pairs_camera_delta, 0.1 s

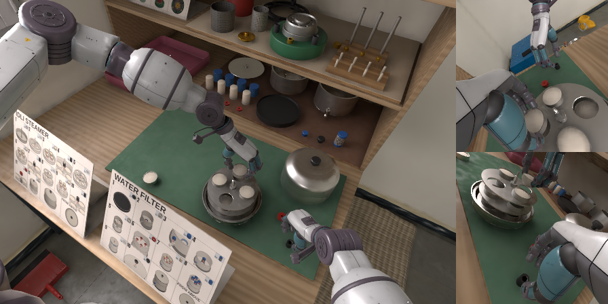R 208 277 884, -4 63 77, -19 -77 62, 38, tips 21 29 153, 34 87 154, 9 87 155. L 42 59 950, -3 62 78, -93 -31 21, 46, tips 21 -24 153, 34 -90 155, 9 -90 154. Base. Camera 926, 3 -63 -77

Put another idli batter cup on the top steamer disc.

R: position x=+0 y=+0 z=+1 grip=+1 thumb thumb_x=+0 thumb_y=+0 thumb_z=+0 index index_x=+0 index_y=+0 index_z=+0 middle middle_x=+0 middle_y=+0 middle_z=+0 | L: position x=+0 y=+11 z=+15 rotation rx=+0.0 ry=+0.0 rz=-0.1 grip=-15 thumb thumb_x=+1 thumb_y=-13 thumb_z=-2 index index_x=-1 index_y=+8 index_z=-1 middle middle_x=+0 middle_y=+7 middle_z=-2 | base forward=+0 left=+0 turn_left=+0.0
